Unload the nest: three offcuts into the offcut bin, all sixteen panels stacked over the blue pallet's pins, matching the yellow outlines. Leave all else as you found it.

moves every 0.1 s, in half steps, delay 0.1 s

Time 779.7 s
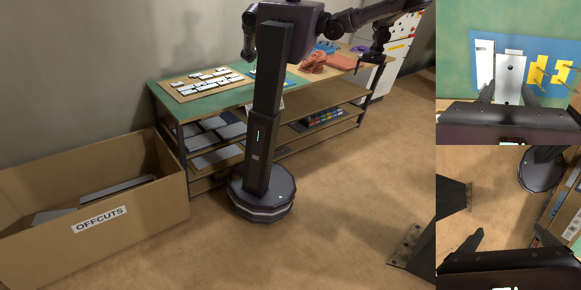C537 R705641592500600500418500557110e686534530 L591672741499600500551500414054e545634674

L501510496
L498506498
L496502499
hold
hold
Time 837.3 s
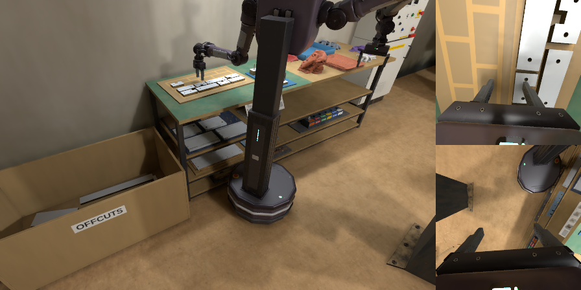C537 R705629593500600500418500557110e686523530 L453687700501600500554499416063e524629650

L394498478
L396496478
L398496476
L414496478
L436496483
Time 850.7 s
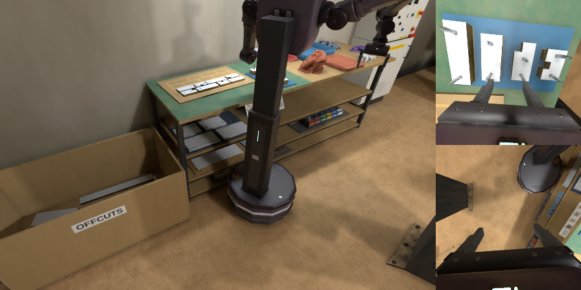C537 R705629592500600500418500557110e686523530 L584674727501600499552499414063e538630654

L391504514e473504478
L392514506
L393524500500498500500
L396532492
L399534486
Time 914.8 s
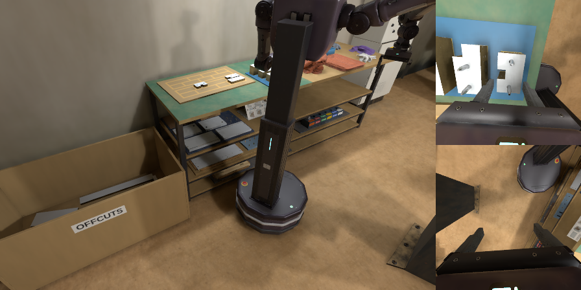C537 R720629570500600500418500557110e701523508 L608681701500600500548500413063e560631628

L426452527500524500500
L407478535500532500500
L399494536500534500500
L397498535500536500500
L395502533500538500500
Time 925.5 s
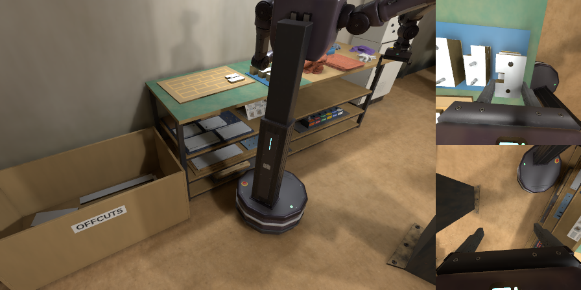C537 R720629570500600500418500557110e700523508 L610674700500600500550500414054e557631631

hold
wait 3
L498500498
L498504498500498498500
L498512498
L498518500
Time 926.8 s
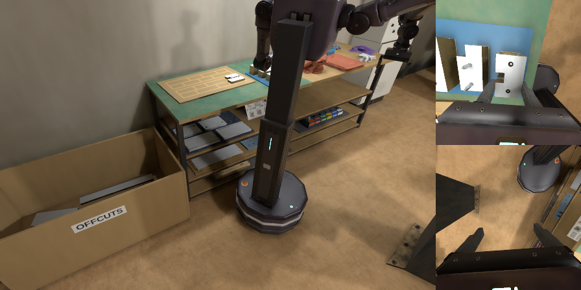C537 R720629570500600500418500557110e700523508 L610682700500600500551500414054e561631628

L496512498500500500510
L496506499500500500509
L496502499
hold
hold
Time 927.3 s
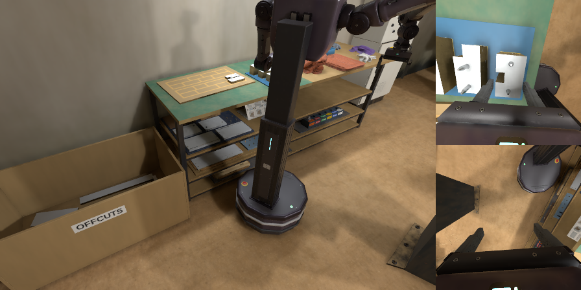C537 R720629570500600500418500557110e700523508 L610684700501600500551500414063e561632627

hold
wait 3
L496482499
L490464501
L463458503
L435460506
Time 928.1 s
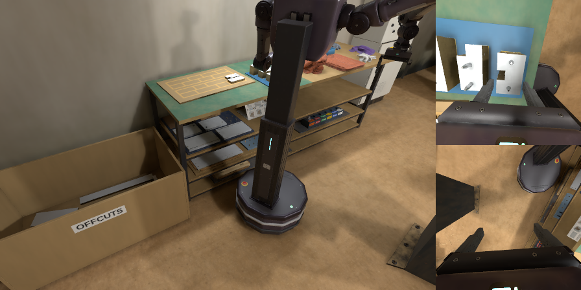C537 R720629570500600500418500557110e700523508 L608679700501600500551500414063e557631628

L408474509500498500500
L394492509e471502472
L390506510e482502467
L390512510500498500500e489502472
L392524510e499504476
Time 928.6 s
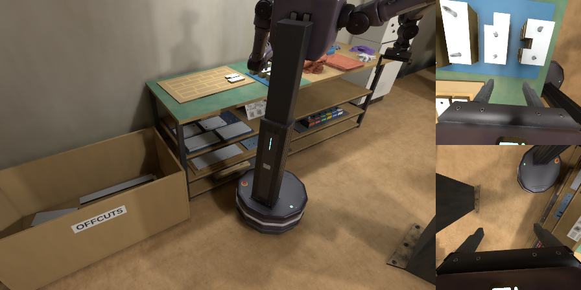C537 R720629570500600500418500557110e701523508 L582675703501600500552500415063e550632621

L394534511500498502500e508502481
L396540511
L396538511500498500500
L394530511500498500500
L390522510
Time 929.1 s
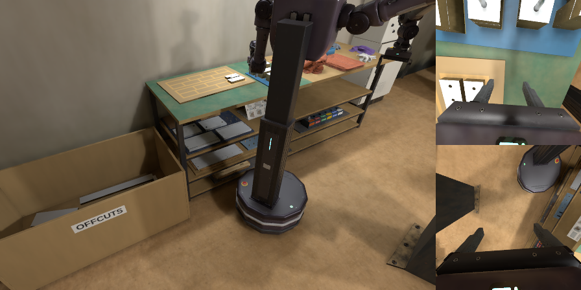C537 R720629570500600500418500557110e701523508 L554685706501600500554499416063e554632618

L390510510
L392502510500498500500
L406498510
L425498507502498502500
L451502504
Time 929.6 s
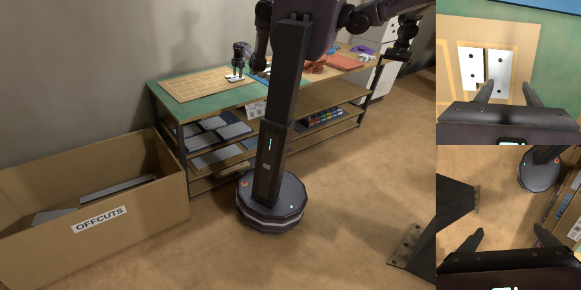C537 R720629570500600500418500557110e701523508 L526687709501600500555499416063e552632625

L474506501
L490506501
L496504499
hold
hold
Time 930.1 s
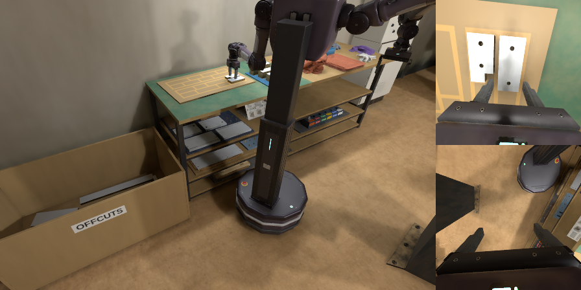C537 R720629570500600500418500557110e701523508 L521688709500600500555500417063e552632626

hold
hold
hold
L500500498
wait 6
L500506498
L500514498
L500520498
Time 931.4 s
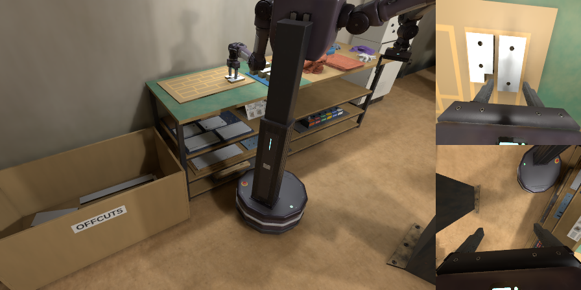C537 R720629570500600500418500557110e701523508 L521689709500600500555500417063e553632626

L500524498
L498524500
L498520498498500500460
L498514498500500500460
L498508500500500500460
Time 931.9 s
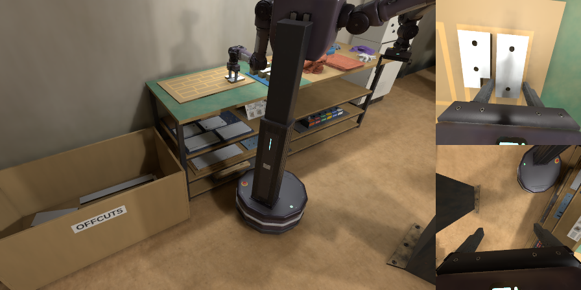C537 R720629570500600500418500557110e701523508 L522695709500600499555500417063e554631627

L498504500500500500460
L498502498500500500490
L498502498500500500490
L498502498500500498490
hold
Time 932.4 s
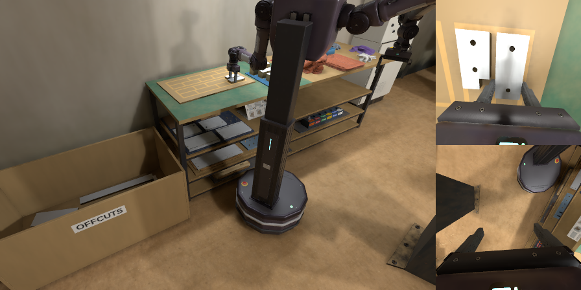C537 R720629570500600500418500557110e701523508 L521696709500600500555500416054e554631627

hold
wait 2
L500486500
L502466500
L513444508
L531430512
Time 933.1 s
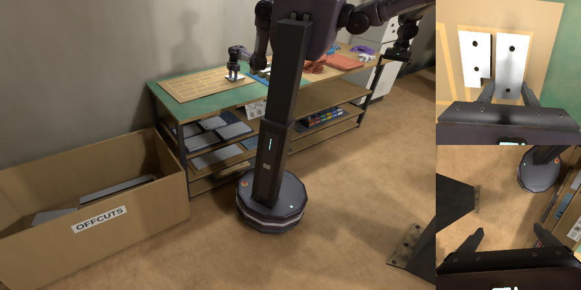C537 R720629570500600500418500557110e701523508 L522691710501600500555500417054e553632626

L556432523
L575442532500502500500
L586452537
L590460540500502500500
L591472542500502498500
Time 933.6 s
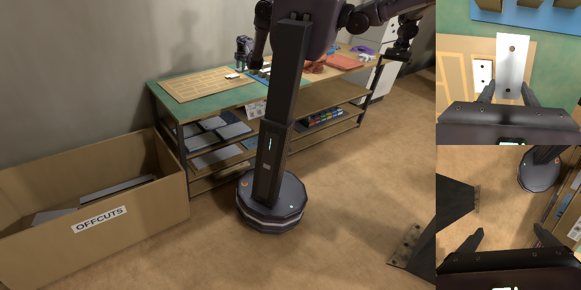C537 R720629570500600500418500557110e701523508 L541675718500600500554500416054e549630631

L593484542500504498500
L595492542
L596496540
L594496540500502498500
L592496540
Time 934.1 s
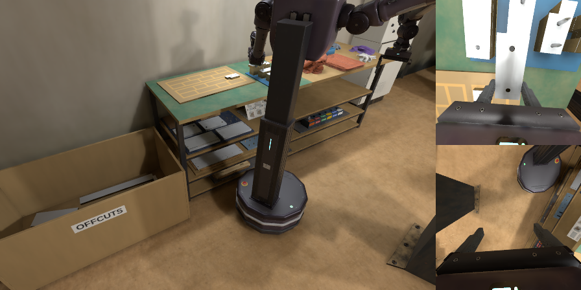C537 R720629570500600500418500557110e701523508 L567672729500600499552499415054e557626644

L578496536502502500500
L559498526502502500500
L534504514
L515510506
L502510500
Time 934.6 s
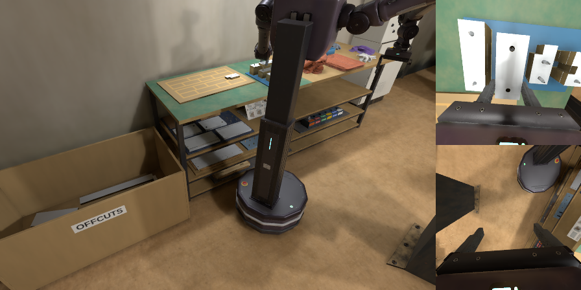C537 R720629570500600500418500557110e700523508 L584673737500600500551500414054e564623651

L498506498
hold
hold
hold
hold
L496498499
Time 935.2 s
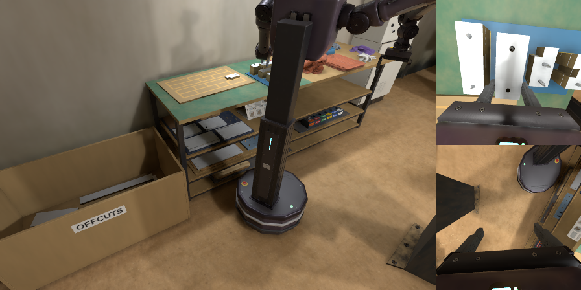C537 R720629570500600500418500557110e700523508 L584674737500600500551500414054e565623651

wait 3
L496500498
L494502497
L496510498500502498500
L498516498
L498520498500500500500
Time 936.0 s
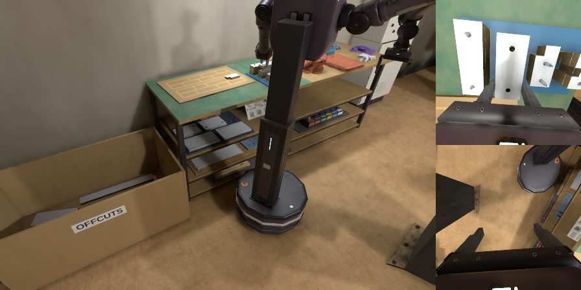C537 R720629570500600500418500557110e700523508 L584677737501600500550499414054e565623650

L498522498
L498522498
L496520499
L496514499
L496510498500500500510
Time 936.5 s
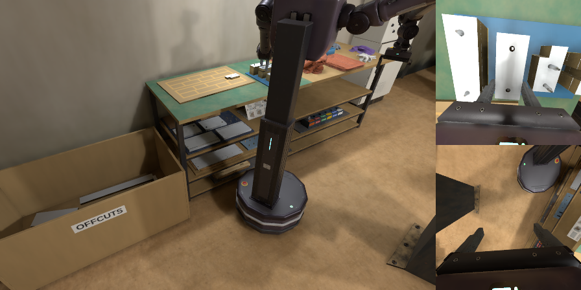C537 R720629570500600500418500557110e700523508 L584682737500600500551499414054e567623650

L496506498500500500509
hold
hold
L496500498
hold
